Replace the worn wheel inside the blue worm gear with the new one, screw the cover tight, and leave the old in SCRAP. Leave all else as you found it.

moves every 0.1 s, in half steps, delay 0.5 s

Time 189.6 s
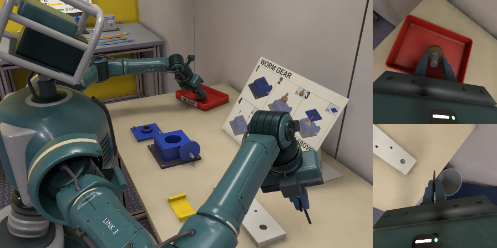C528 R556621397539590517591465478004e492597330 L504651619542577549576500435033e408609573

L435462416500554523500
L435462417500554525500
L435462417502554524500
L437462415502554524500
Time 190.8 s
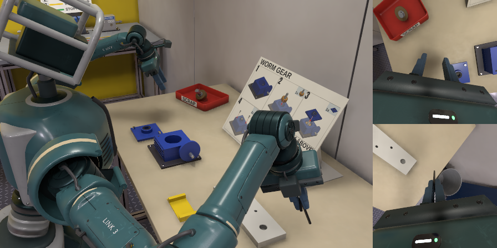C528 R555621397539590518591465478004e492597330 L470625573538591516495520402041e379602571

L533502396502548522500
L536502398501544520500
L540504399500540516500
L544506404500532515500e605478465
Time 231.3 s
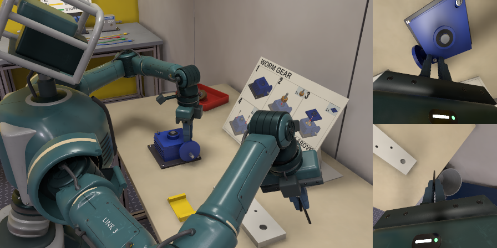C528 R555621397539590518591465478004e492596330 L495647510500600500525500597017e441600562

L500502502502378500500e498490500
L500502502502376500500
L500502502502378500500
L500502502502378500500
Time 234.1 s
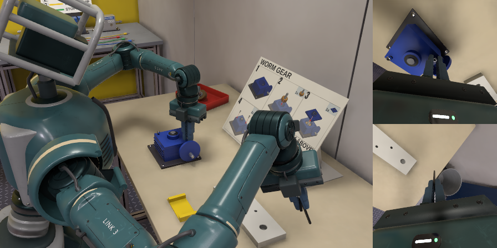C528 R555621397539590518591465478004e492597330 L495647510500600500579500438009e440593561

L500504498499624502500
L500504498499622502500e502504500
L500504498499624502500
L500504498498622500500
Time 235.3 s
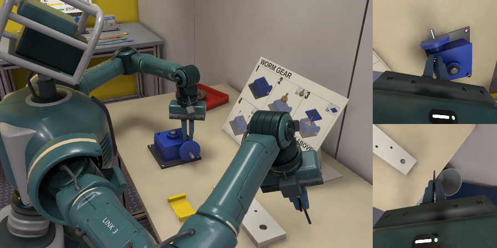C528 R555621397539590518591465478004e492597330 L495647510501600500402500521009e440598562

L500504498498616500500
L500504498500574500500
L500504498500530500500
hold
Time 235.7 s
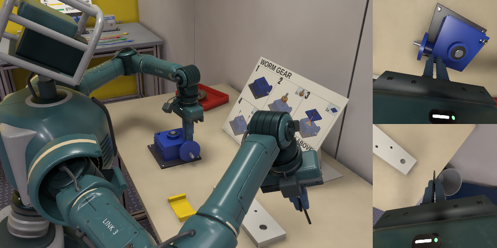C528 R555621397539590518591465478004e492597330 L495647510500600500455500589009e440598562

hold
L498504499500500502510
L498504499500500502509
hold
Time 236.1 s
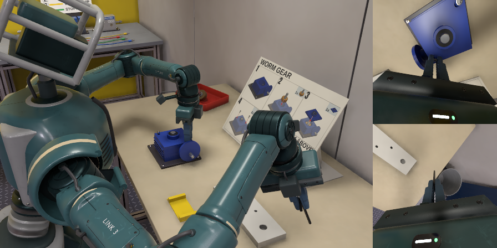C528 R555621397539590518591465478004e492597330 L495647510501600500528500596009e441600562

hold
hold
L500496498
L500486498500492500500
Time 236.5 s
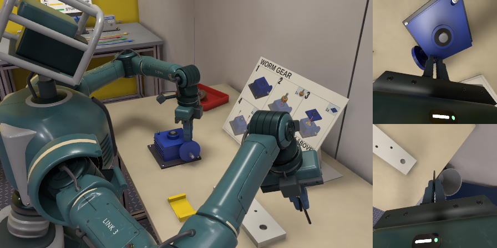C528 R555621397539590518591465478004e492597330 L495647510500600500531500595012e441600562

L502476500500454498500
L502476500500412500500e500476498
L500478500500392500500
L500478500502388500500
L500478500502386500500
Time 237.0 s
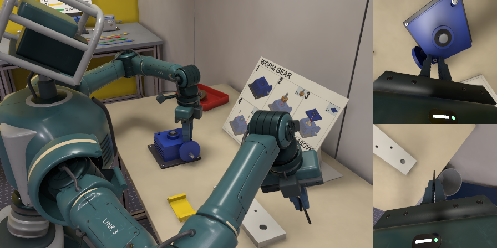C528 R555621397539590518591465478004e492597330 L494647510500600500530500595018e441600561

L500478500500386500500
L494480501500386498500
L487486505501388498500e485480506
R500500500 L477492508502388500500e478478510
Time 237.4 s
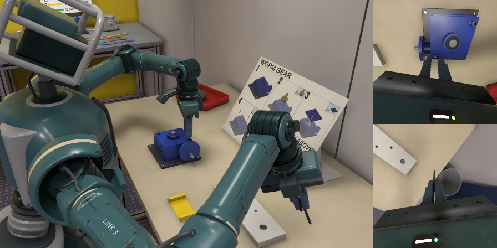C528 R555621397539590518591465478004e492597330 L495642510500600500468500595018e441596561

L472496511500386500500
L468498512500384500500
L468500512500386500500
L466500513500388500500
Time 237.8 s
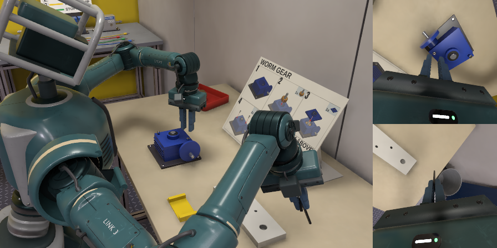C528 R556621397539590518591465478004e492597330 L494637510500600500408500540018e440593561

L466500513502386500500e463488516
L466500513502386500500e464488513
L466500511500386500500e466490511
L466500511500386500500e464492511
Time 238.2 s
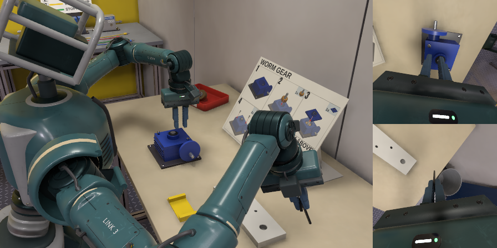C528 R556621397539590518591465478004e492597330 L488636512500600500409500458018e435590564

L466500513502386500500e467492508
L468500512500388500500e465492509
L470500512500386500500
L473506509500386500500
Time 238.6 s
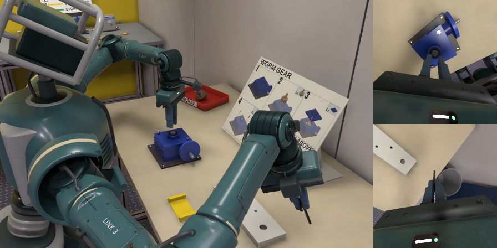C528 R556621397539590518591465478004e492597330 L481636515500600500460500408018e427588567

L479510507500388500500
L487514505500386502500
L492518502500386502500e495492497
L498520500502386500500
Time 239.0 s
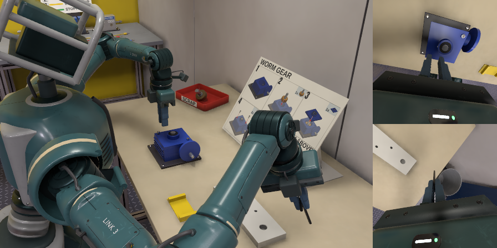C528 R556621397539590518591465478004e492597330 L473636518501600500551499414018e420586569

L500518500502396500500
L500512500500432500500
hold
L500502500500496500500
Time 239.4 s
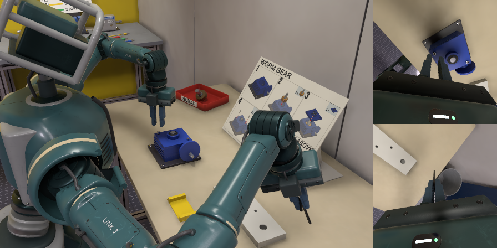C528 R555621397539590518591465478004e492597330 L470639519500600500598500480018e415587570

hold
L500500500
hold
hold
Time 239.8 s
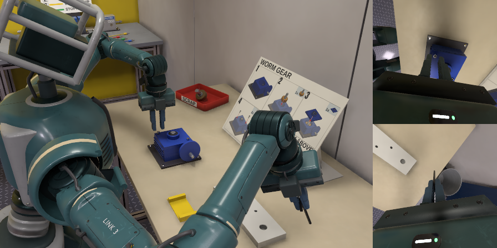C528 R556621397539590518591465478004e492597330 L469642519500600500592500540018e414586570

L500508500
L500518502
L499522502
L499520502
L500512500
L500504500500500500483
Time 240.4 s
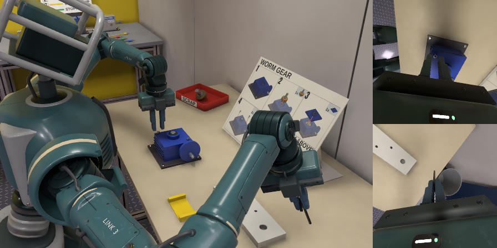C528 R556621397539590518591465478004e492597330 L470642519500600500592500540018e414586570

hold
hold
hold
L500500500500508500500
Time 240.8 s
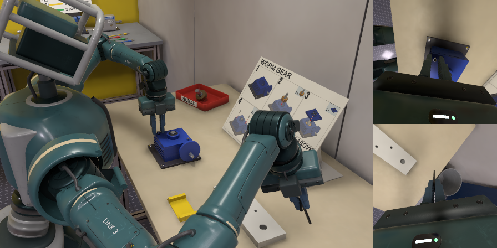C528 R556621397539590518591465478004e492597330 L469647519500600500592500540018e414588570

L500500500500550500500
L500500500500594500500e502500500
L500500500500616500500
L500500500500620500500
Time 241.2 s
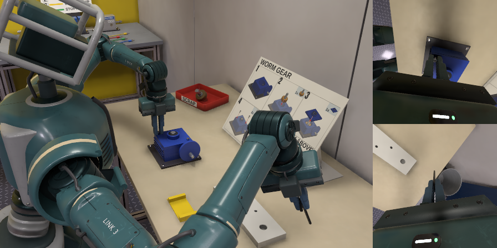C528 R556621397539590518591465478004e492597330 L469647519500600500592500540009e414588570

L500500500498622500500
L500500500499624502500e500506502
L500500500498624500500
L500500500500622500500
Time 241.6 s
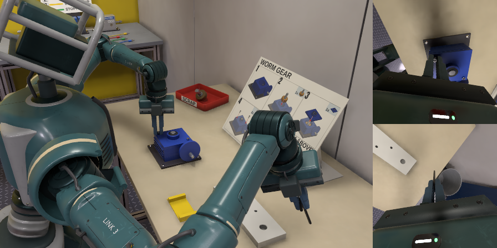C528 R556621397539590518591465478004e492597330 L469647519500600500600500495009e415588571

L500500500500620500500e499504502
L500500500498622500500
L500500500498622500500
L500500500498622500500
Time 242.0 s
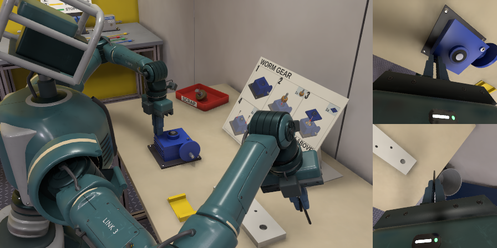C528 R556621397539590517591465478004e492597330 L469647519500600500558500418009e415590571

L500500500500622500500e502502500
L500500500500622500500
L500500500498620500500
L500500500498622500500
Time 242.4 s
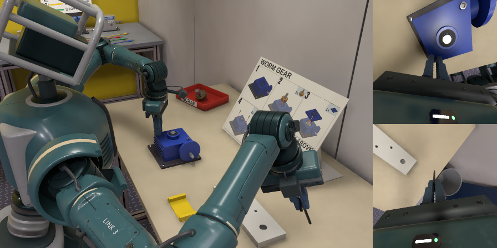C528 R556621397539590518591465478004e492597330 L469647519500600500473500404009e415591571

L500500500498622500500e500504500
L500500500498622500500
L500500500500624502500
L500500500500622500500e502504500
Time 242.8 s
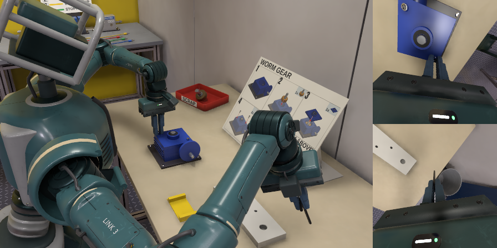C528 R556621397539590518591465478004e492597330 L469647519500600500408500461009e415593571

L500500500498622500500
L500500500498622500500
L500500500500622500500e502504500
L500500500500612500500
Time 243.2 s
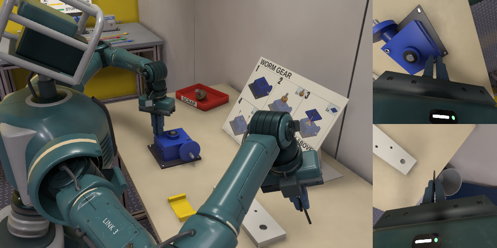C528 R556621397539590518591465478004e492597330 L469647519500600500412500548009e415594572

L500500500500574500500
hold
hold
hold
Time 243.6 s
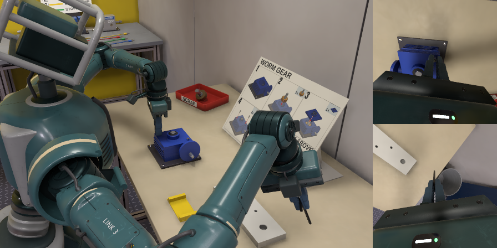C528 R556621397539590518591465478004e492597330 L469647519500600500482500598009e415596572

L500500500500450500510
L500500500500400500509e501492498
L500500500500378500500
L500500500502380500500
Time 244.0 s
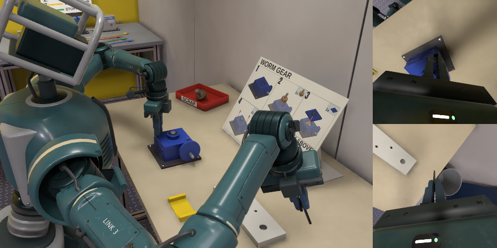C528 R556621397539590518591465478004e492597330 L469647519500600500526500597009e416596572

L500500500502378500500e500494500
L500500500500378500500
L500500500500378500500
L500500500500376500500e500490498
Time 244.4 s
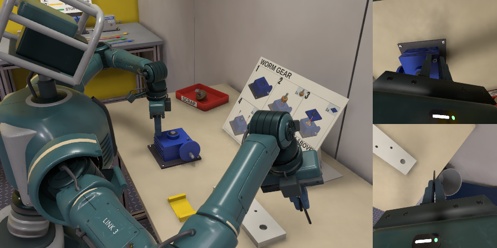C528 R556621397539590518591465478004e492597330 L470647519500600500480500598018e415596572

L500500500502378500500
L500498500502378500500
L500500500502378500500e498492500
L500500500500380498500
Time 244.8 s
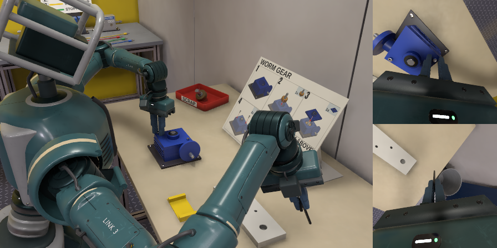C528 R556621397539590518591465478004e492597330 L470647519500600500417500556018e415595572

L500500500500380498500
L500500500502378500500e498492500
L500500500502376500500
L500500500502378500500
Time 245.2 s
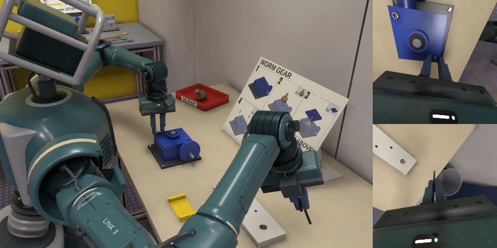C528 R556621397539590518591465478004e492597330 L469647519500600500405500469018e416593571

L500500500500378500500e500490498
L500500500500378500500
L500500500500378500500
L498500500500378500500e498494499
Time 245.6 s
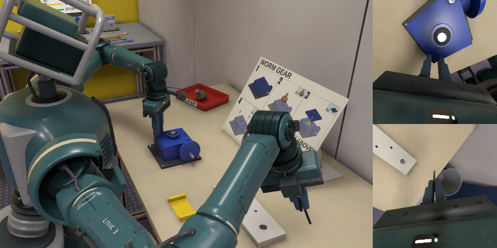C528 R556621397539590518591465478004e492597330 L470647519500600500475500403018e415592571

L500500500502380500500
L500500498502378500500
L500500500500380500500e498490499
L500500500500388500483
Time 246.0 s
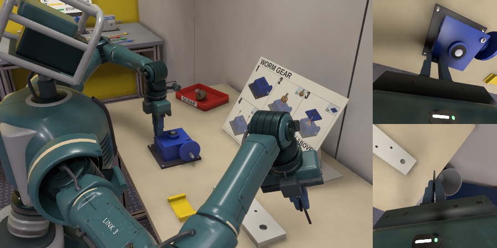C528 R556621397539590518591465478004e492597330 L470647519500600500561500421018e415590571

L500500500500428500500
hold
L500500500500496500500
L500500500500508500500
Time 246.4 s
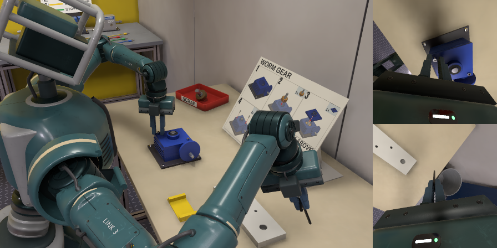C528 R556621397539590518591465478004e492597330 L469647519500600500599500487018e415589571

L500500500500550500500
L500500500500594500500e502502500
L500500500500616500500
L500500500500622500500
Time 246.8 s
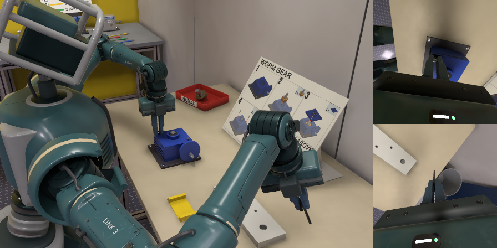C528 R556621397539590518591465478004e492597330 L469647519500600500592500540009e414588571

L500500500498622500500
L500500500498622500500e500504500
L500500500500624500500
L500500500500624500500
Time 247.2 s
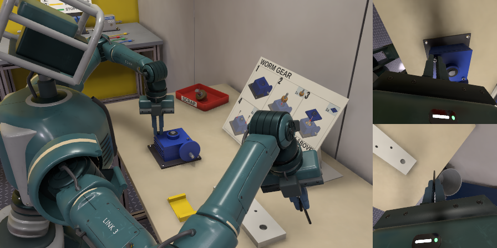C528 R556621397539590518591465478004e492597330 L469647519500600500600500495009e415588571

L500500500500624500500
L500500500498622500500e500504500
L500500500498620500500
L500500500500622500500
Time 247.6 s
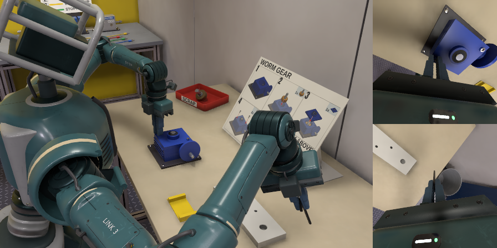C528 R556621397539590518591465478004e492597330 L469647519500600500559500419009e415590571

L500500500500622500500
L500500500498622500500e500502500
L500500500498620500500
L500500500499622502500
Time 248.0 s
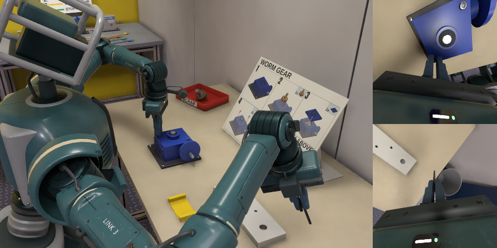C528 R556621397539590518591465478004e492597330 L469647519500600500473500404009e415591571

L500500500500622502500
L500500500500622500500e502504500
L500500500498624500500
L500502500498622500500
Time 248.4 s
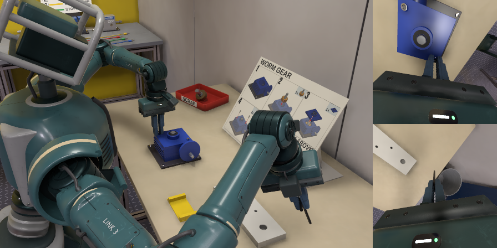C528 R556621397539590518591465478004e492597330 L469647519500600500413500451009e415593571

L500502500498622500500e500504500
L500502500500620500500
L500502500500622500500
L500502500498614500500
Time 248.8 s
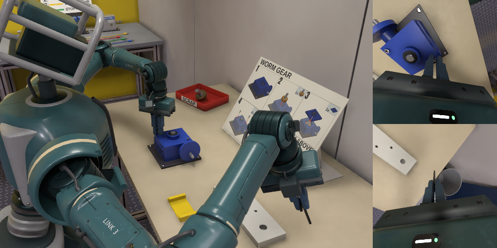C528 R556621397539590518591465478004e492597330 L469647519500600500412500548009e415594571

L500502500498572500500
L500502500500528500500
hold
hold
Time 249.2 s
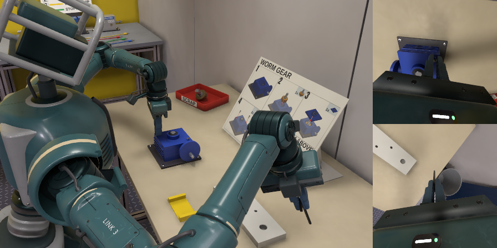C528 R555621397539590518591465478004e492597330 L469647519500600500472500596009e415595572

L500500500500450500510e501490498
L500500500500400500509
L500500500500378500500
L500500500500378500500
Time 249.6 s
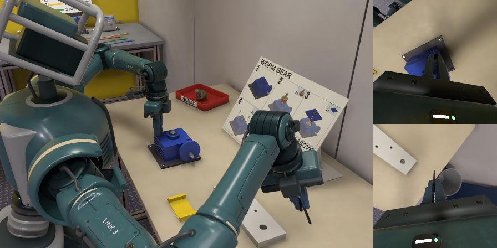C528 R556621397539590518591465478004e492597330 L469647519500600500526500597009e416597572

L500498500502378500500e501488498
L500500500502380500500
L500500500500378500500
L500500500500378500500e498494500
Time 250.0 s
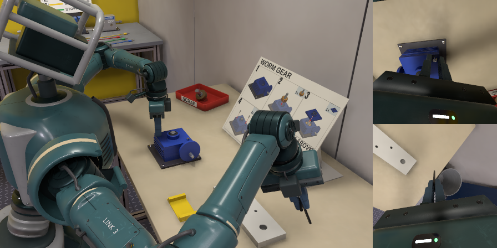C528 R556621397539590518591465478004e492597330 L469647519500600500480500598018e415596572

L500500500500378500500
L500500498502378500500
L500500500502378500500e496490501
L500500500502378500500
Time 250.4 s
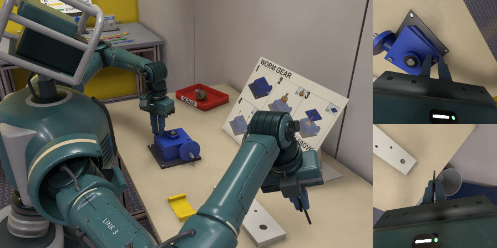C528 R556621397539590518591465478004e492597330 L469647519500600500411500545018e415594571

L500498500502378500500
L500500500500376500500
L500500500500378498500e496492499
L500500500502380500500
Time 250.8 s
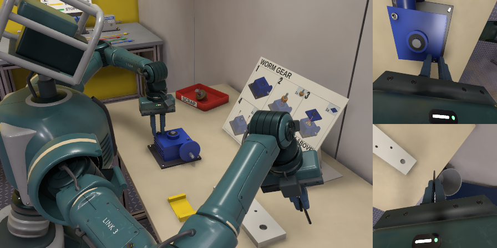C528 R556621397539590518591465478004e492597330 L469647519500600500409500459018e415594571

L500500500502380500500
L500500500502378500500e500490498
L500500500500378500500
L500498500500378500500
